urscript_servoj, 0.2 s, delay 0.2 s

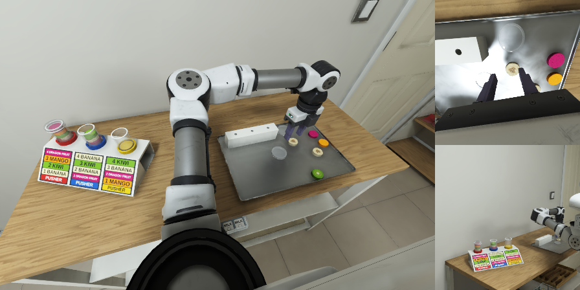R joints 2 105 93 92 75 87 78, 603 -409 54, 1 0 -100, 16 -99 0, 46. Torso joints 567. Base. Head -15 49. Camera 245 -21 505, 63 -17 -75, -26 -97 0
servoj([0.0384, 1.8375, 1.6246, 1.6013, 1.3138, 1.5157, 1.3585])
rq_move(148)
set_torso([0.567])
set_base([0.000, 0.000, 0.0000])
set_head([-0.2653, 0.8528])

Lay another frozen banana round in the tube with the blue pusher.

servoj([0.0700, 1.8143, 1.6449, 1.5787, 1.3345, 1.4934, 1.3519])
set_base([0.000, 0.000, 0.0001])
